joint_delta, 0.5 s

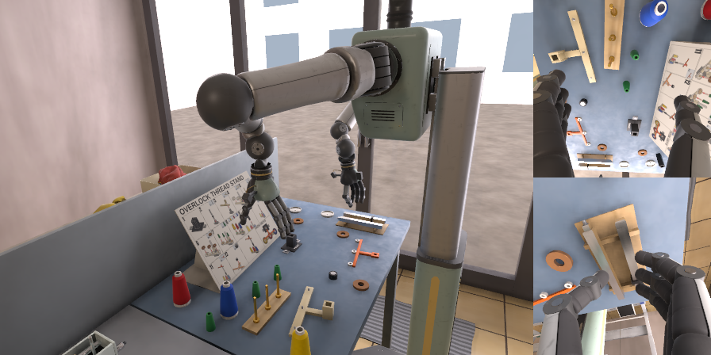R joints 70 60 -123 118 -53 -22 -117, 255 -306 100, -18 1 -98, -20 -98 3, 32, tips 0 -25 145, 23 24 146, 0 24 146, -23 24 146. L joints 80 69 -104 136 -76 -18 -25, 322 295 248, -1 0 -100, 100 0 -1, 126, tips 0 76 145, 23 -74 147, 0 -74 147, -23 -74 147. Torso joints 926. Base. Camera -169 1039 701, 51 -80 -33, -85 -52 -5

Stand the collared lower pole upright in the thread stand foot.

R437509510467540475331501t500500500i500500500m500500500r500500500 L502500501501498503501500 T498 B500500500
